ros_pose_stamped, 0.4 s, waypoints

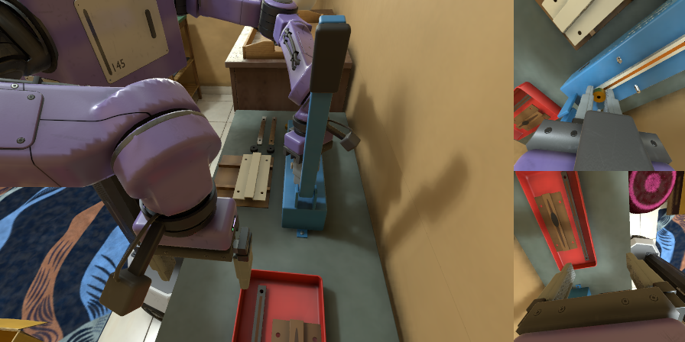R 482 -328 196, 0 0 -100, -96 -29 0, 94. L 533 -14 100, 3 -8 -100, 51 86 -5, 23. Base. Camera 624 -451 524, -32 67 -67, 91 40 -4
right_pose: {position: {x: 0.4816, y: -0.3280, z: 0.1959}, orientation: {x: 0.803, y: -0.596, z: 0.000, w: 0.001}}
right_gripper: {position: 0.0940}
left_pose: {position: {x: 0.5329, y: -0.0142, z: 0.0995}, orientation: {x: 0.264, y: 0.964, z: -0.035, w: 0.025}}
left_gripper: {position: 0.0235}
base: {forward: 0.0000, left: 0.0000, turn_left: 0.000}

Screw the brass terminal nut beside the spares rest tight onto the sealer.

right_pose: {position: {x: 0.4816, y: -0.3278, z: 0.1960}, orientation: {x: 0.803, y: -0.596, z: 0.000, w: 0.001}}
left_pose: {position: {x: 0.5328, y: -0.0132, z: 0.0986}, orientation: {x: -0.077, y: 0.996, z: -0.046, w: 0.009}}
left_gripper: {position: 0.0385}
